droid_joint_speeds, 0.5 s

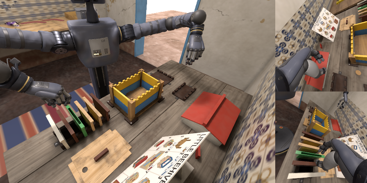R joints -38 117 37 101 144 -66 -68, 461 -290 223, 0 0 -100, 10 100 0, 28, tips 15 25 124, 24 68 125, 7 69 125, -10 41 66, -21 39 60. L joints 125 74 -105 94 110 -72 -15, 521 381 298, 0 0 -100, -82 58 -1, 21, tips 15 -29 124, 23 -65 125, 7 -65 125, -10 -40 66, -21 -39 59. Torso joints 632. Base. Camera 932 -188 635, -63 38 -67, 49 87 4

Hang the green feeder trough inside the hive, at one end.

[-0.45, 0.22, 0.16, -0.11, 0.10, -0.07, -0.63, 0.71, 0.000, 0.000, 0.000, 0.000, 0.000, 0.000, 0.000, 0.000, 0.000, 0.000, 0.000, 0.000, 0.000, 0.000, 0.000, 0.00, 0.00, 0.00, 0.00, 0.00, 0.00, 0.00, 0.78, 0.000, 0.000, 0.000, 0.000, 0.000, 0.000, 0.000, 0.000, 0.000, 0.000, 0.000, 0.000, 0.000, 0.000, 0.000, 0.000, 0.000, 0.000, 0.000]
